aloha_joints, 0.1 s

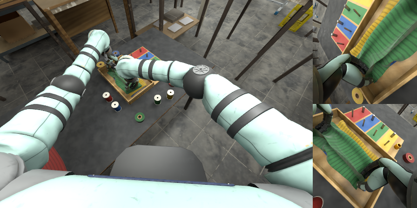R joints 89 -4 -85 46 95 -79 139, 501 182 46, -25 47 -85, 69 -53 -49, 18, tips 13 24 104, 18 55 105, 4 54 105. L joints 64 27 -17 39 59 -94 -10, 642 322 46, -25 47 -84, -69 53 50, 18, tips 13 -24 104, 17 -55 105, 4 -55 105. Torso joints 220. Base. Camera 143 6 582, 44 3 -90, 5 -100 -1
[1.111, 0.466, -0.288, 0.680, 1.032, -1.642, -0.179, 0.23, 0.013, -0.024, 0.104, 0.017, -0.055, 0.105, 0.004, -0.055, 0.105, 1.557, -0.077, -1.489, 0.797, 1.657, -1.373, 2.432, 0.23, 0.013, 0.024, 0.104, 0.018, 0.055, 0.105, 0.004, 0.054, 0.105, 0.220, 0.000, 0.000, 0.000]

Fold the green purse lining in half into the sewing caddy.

[1.113, 0.465, -0.289, 0.676, 1.031, -1.639, -0.181, 0.15, 0.013, -0.027, 0.104, 0.017, -0.051, 0.105, 0.004, -0.051, 0.105, 1.556, -0.073, -1.488, 0.795, 1.657, -1.372, 2.427, 0.14, 0.013, 0.026, 0.104, 0.018, 0.050, 0.105, 0.004, 0.049, 0.105, 0.220, 0.000, 0.000, 0.000]
